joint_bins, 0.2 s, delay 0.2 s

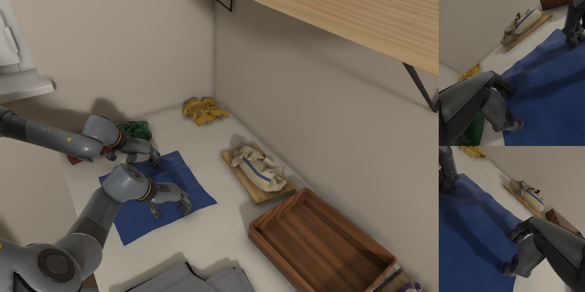R joints 38 22 -87 80 0 -56 91, 501 36 16, 1 0 -100, 99 14 1, 55, tips 16 11 123, 27 82 125, 6 83 125, -16 83 121. L joints -10 28 -31 97 -11 -48 53, 469 240 16, 1 0 -100, -99 -15 -1, 56, tips 16 -10 123, 27 -83 125, 6 -83 124, -16 -83 121. Torso joints 795. Camera 405 -538 740, 31 70 -64, 92 -38 3

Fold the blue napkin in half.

128 128 128 127 128 128 128 90 128 137 126 127 123 127 128 126 127 128 128 128 128 128 128 127 128 129 128 90 128 120 127 127 133 128 128 131 128 128 128 128 128
